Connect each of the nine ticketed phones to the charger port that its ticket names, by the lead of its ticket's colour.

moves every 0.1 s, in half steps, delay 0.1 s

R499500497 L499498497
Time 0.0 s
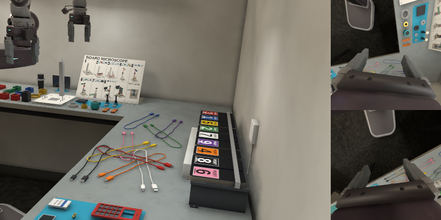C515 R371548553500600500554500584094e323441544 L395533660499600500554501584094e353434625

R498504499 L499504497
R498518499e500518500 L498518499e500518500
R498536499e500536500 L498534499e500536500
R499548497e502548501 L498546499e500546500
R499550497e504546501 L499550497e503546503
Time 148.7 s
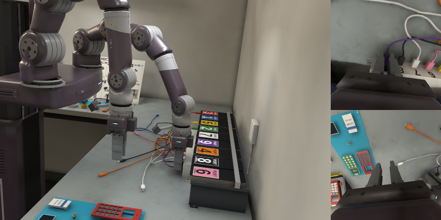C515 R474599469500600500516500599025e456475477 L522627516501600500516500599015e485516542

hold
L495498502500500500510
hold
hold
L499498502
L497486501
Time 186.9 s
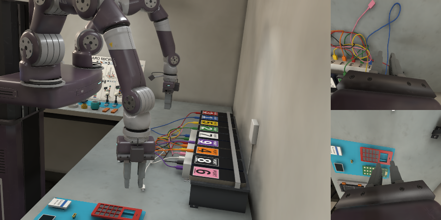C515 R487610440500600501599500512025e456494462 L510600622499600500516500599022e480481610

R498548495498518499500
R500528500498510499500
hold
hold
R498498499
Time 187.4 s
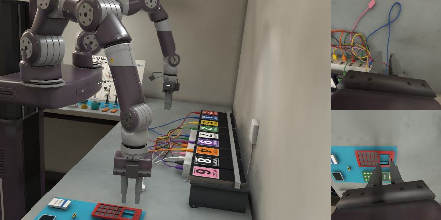C515 R487617440499600500600501503025e458500461 L510600622499600500516500599022e480481610

hold
hold
B500504500
B500514500
B500530500
B500544500
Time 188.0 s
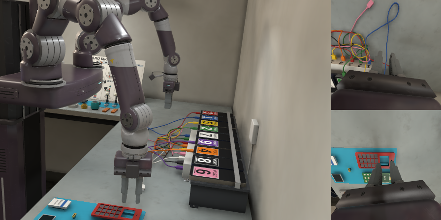C515 R487618444500600501600500503025e459500466 L511599626499600501516499599022e481481616

B499555500
L499502508498500499500 B499560500
B499559500
B500554500
B500543500
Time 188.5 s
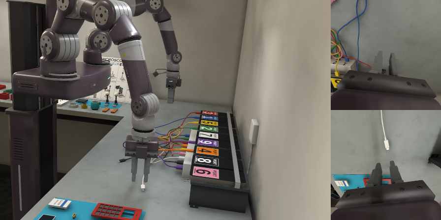C515 R491617475499600499600501503025e463500495 L515600657500600499516501599022e484481644

B500530500
B500514500
hold
hold
hold
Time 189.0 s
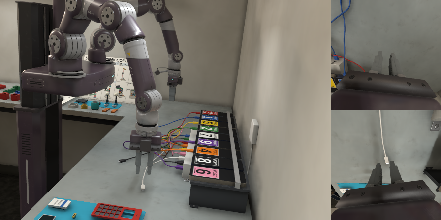C515 R492617482499600500600501503025e464500503 L516600663500600500516500599022e485481652

hold
hold
hold
hold
hold
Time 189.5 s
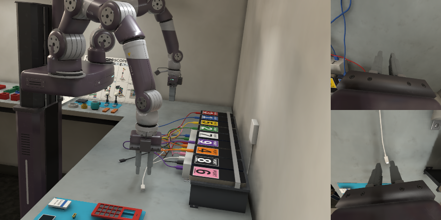C515 R492617482499600500600501503025e464500503 L516600664500600500516500599022e486481652

R499522504500496500500
R499546508500492500500
R499560508
R501558504500496500500
R497542503
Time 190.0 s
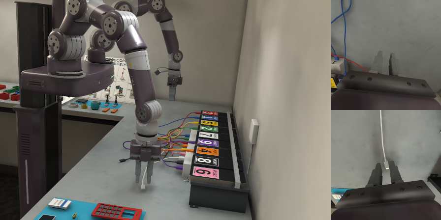C515 R493628483499600500600501507025e467509502 L516600664500600500516500599022e486481652

R497522501
R498508499499500497500
hold
hold
hold
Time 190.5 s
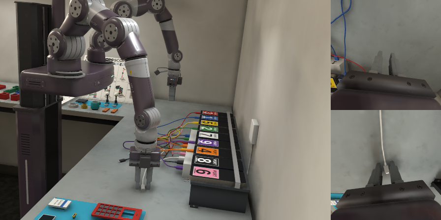C515 R493631483500600500600500508025e468511501 L516600664500600500516500599022e486481652

R497504501500500500475
hold
hold
R496504501
R496492501
R496474501499496502500
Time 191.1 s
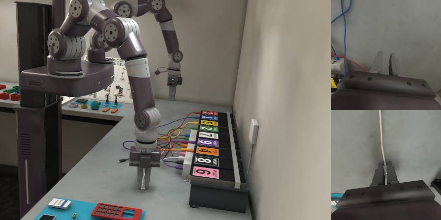C515 R493631483500600500600500508012e467511501 L516600664500600500516500599022e486481652

R498442499500492500500
R498412499500486500500
R500396506502482501500
R506394519501476503500
R519418544501468503500
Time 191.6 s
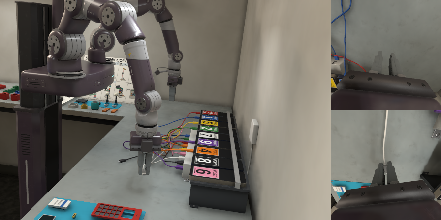C515 R493612484500600499598500519012e463493506 L516600664500600500516500599022e486481652

R535456577502458501500
R544486602502452501500
R547496609500450500500
R545498608502450501500
R545500608503450499500
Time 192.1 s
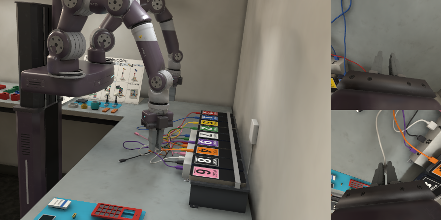C515 R503604506499600498584502555012e467489521 L516600664500600500516500599022e486481652

R545500608503450499500
R545498608503450499500
R547498609503450499500
R547498611503450499500
R547498609503450499500
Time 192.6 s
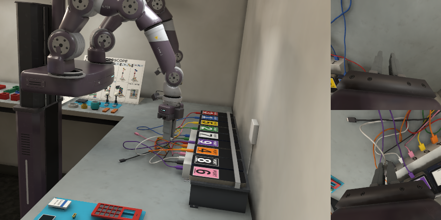C515 R515604534500600499552501585012e474492538 L516600664500600500516500599022e485481652

R546498607503450499500
R545506591503456499500
R546520564501468498500
R543526536501482498500
R534520512
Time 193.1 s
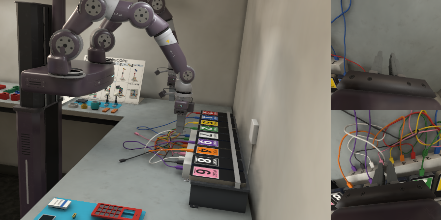C515 R526607556500600498518502598012e480500549 L516600664500600500516500599022e485481652

R523510500501498496500
hold
R501500498
hold
hold
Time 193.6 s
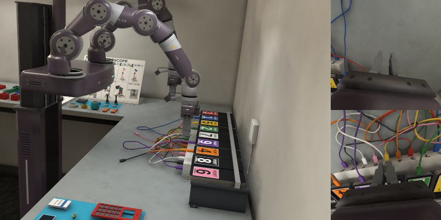C515 R531609557502600499517501599012e481503549 L516600664500600500516500599022e485481652

hold
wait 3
R506498500
R513498500
R515498499
R513498498
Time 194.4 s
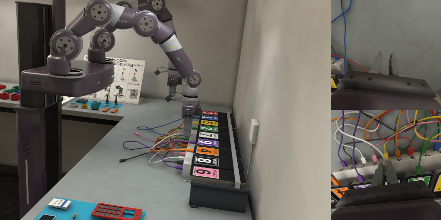C515 R533609557501600499517501599012e482504549 L516600664500600500516500599022e485481652

R510498497
R508498496
R505498498
R505498498
R510500497
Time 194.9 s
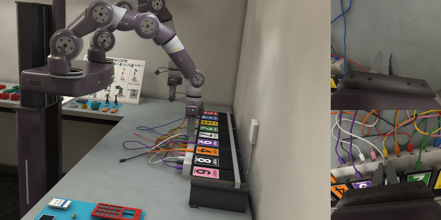C515 R535609557502600499517501599012e483505549 L516600664500600500516500599022e485481652

R512500496
R516500497
R520500496
R518500496
hold
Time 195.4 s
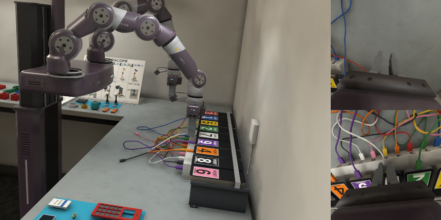C515 R536609557500600499516501599012e485507549 L516600664500600500516500599022e486481652

hold
hold
hold
hold
R518500496
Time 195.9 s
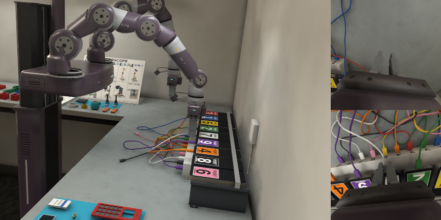C515 R537609557500600499516501599012e485507549 L516600664500600500516500599022e486481652

R521498494
R521498494
hold
R512500496
R503500499
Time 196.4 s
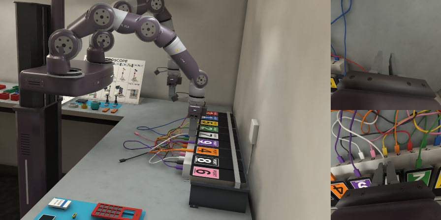C515 R537609557500600499516501599012e485508549 L516600664500600500516500599022e486481652

R496498499
R494498498
hold
R494498498
hold
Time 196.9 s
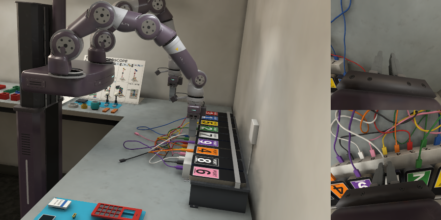C515 R537609557502600499516501599012e484506549 L517600664500600500516500599022e486481652

hold
R494498498500500500510 L478498514
R492496499 L456498529
R484482503500498500500 L429498552
R471470509502492501500 L414498566
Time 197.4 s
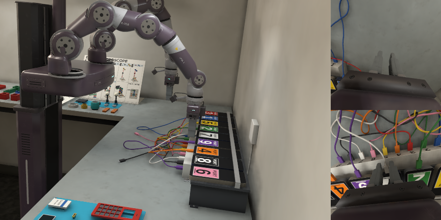C515 R535608557502600499516501599022e483504549 L509600670500600499516501599022e481479657

R452472528501466503500 L412498567
R433482549499438502503e466466526 L421498558
R424492561499420502500e461472535 L441498541
R420496566501410503500e460476537 L461498529
R422498568501408503500 L481498513
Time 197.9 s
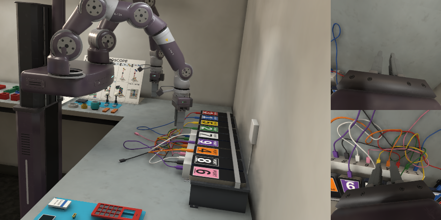C515 R519604569501600500462501593025e474495556 L491600683500600499516501599022e472477667

R422500568501406503500 L492498504
R422500568501408503500
R419500570501406503500
R419500570499406502500
R420498568499406502500
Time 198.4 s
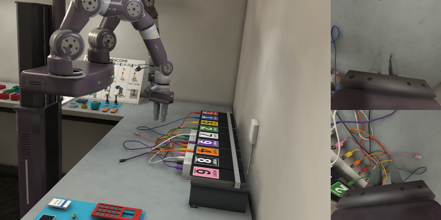C515 R499604587500600499406500535025e464491567 L491600683500600499516501599022e472477667

R422498568502408501500
R422502568501408503500
R424508567501408503500
R431520559501414503500
R455540538502434501500
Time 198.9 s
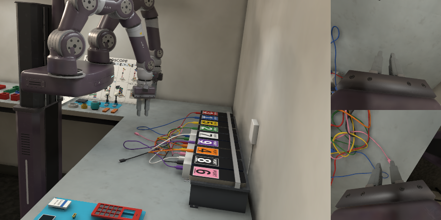C515 R480606604500600499410499456025e454491578 L491600683500600499516501599022e472477667

R480558516502458501500
R492554504502476501500
R498538499502488501500
R498518499502494501500
hold
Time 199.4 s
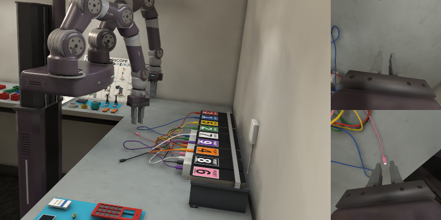C515 R477617607500600499422499437025e455499582 L491600683500600499516501599022e472477667

hold
R499498497
hold
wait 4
R504522501
R508544503
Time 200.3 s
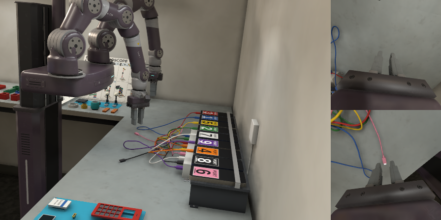C515 R477617607500600500423499437025e456500582 L491600683500600499516501599022e472477667

R508558501
R504556499
R501542498501500498500
R498524499 L497498497
R498510499
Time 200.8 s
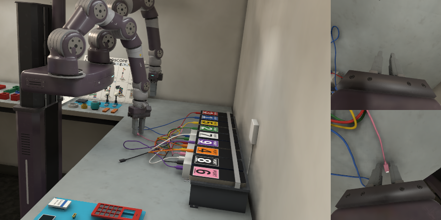C515 R479631607500600499423499437025e458511585 L491600683500600499516501599022e472477667

hold
hold
hold
R498504499500500500475
hold
hold
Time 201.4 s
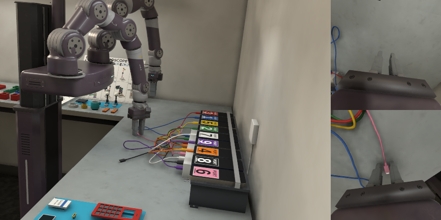C515 R479631607500600500423500437012e458511585 L490600683500600499516501599022e472477667

hold
R497492497500506500500
R497472497499516502500
R498444493500538500500
R498422489500568500500
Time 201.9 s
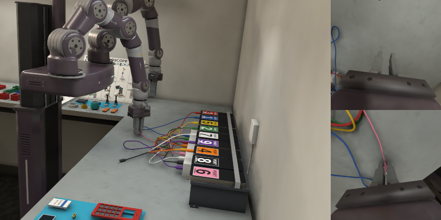C515 R479625607500600500415500448012e458506584 L491600683500600499516501599022e472477667

R496416482498592499500e481432470
R496416475497606501500e476436464
R496428469499612502500e483442464 Le499500502
R497442461499614502500
R497458453499614502500
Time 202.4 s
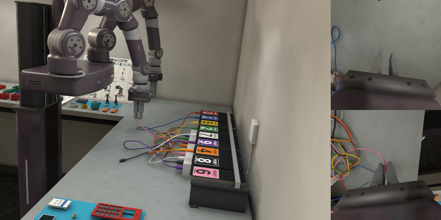C515 R479608601500600500404500526012e453492577 L490600683500600499516501599022e472477667

R497472446498614499500
R498480444498614499500
R497482442498614499500
R493486434499614502500
R484492423499612502500
